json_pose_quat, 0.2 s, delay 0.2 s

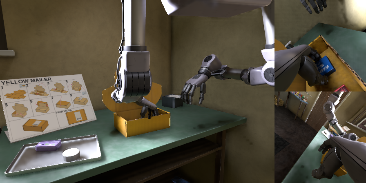R 261 -122 907, -4 13 -99, -26 96 14, 62, tips 15 8 124, 24 85 125, 5 85 125, -14 85 121, -36 86 110. L 362 75 793, 0 0 -100, -19 98 0, 48, tips 15 -14 124, 23 -77 125, 5 -77 125, -13 -77 121, -33 -72 109. Base. Camera -480 366 1109, 95 -26 -17, -27 -96 -3
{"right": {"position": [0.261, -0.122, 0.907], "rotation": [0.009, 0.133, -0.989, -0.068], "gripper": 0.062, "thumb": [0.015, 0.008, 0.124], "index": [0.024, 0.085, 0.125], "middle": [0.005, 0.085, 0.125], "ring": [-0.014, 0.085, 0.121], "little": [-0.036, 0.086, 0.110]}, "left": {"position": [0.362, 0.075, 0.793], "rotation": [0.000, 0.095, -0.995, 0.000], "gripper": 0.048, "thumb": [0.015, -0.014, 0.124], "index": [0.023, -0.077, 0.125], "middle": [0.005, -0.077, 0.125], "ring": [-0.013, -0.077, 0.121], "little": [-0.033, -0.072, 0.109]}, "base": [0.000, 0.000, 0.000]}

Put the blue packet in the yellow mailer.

{"right": {"ring": [-0.015, 0.085, 0.121], "little": [-0.037, 0.086, 0.110]}, "left": {"position": [0.363, 0.074, 0.790], "rotation": [-0.001, 0.095, -0.996, 0.000], "gripper": 0.052, "thumb": [0.015, -0.011, 0.125], "index": [0.023, -0.079, 0.125], "middle": [0.005, -0.079, 0.125], "ring": [-0.014, -0.079, 0.121], "little": [-0.033, -0.074, 0.109]}}
